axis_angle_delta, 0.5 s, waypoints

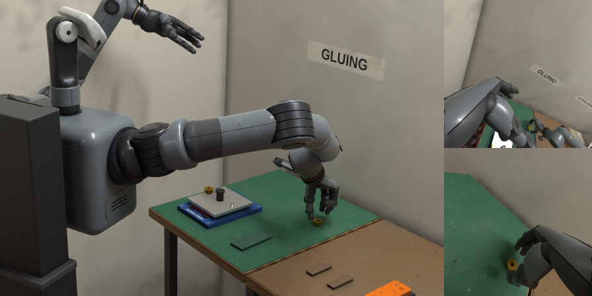R 580 -417 44, -1 0 -100, 96 -29 -1, 43, tips 17 17 124, 26 78 125, 6 76 124, -13 41 66. L 580 21 477, -21 -90 -39, -95 10 29, 96, tips 17 13 122, 29 -106 123, 6 -107 125, -18 -107 121. Camera -1000 -973 866, 82 45 -36, 49 -87 3

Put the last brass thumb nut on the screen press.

right position: -0.1 -0.2 -2.4; rotation: -0.08 -0.99 0.10 0.1; gripper: 4.1; thumb: -0.1 0.0 0.0; index: 0.0 -0.2 0.0; middle: 0.0 0.0 0.0; ring: 0.0 0.0 0.1
left position: 0.0 0.0 0.0; rotation: 0.09 0.06 -0.99 0.1
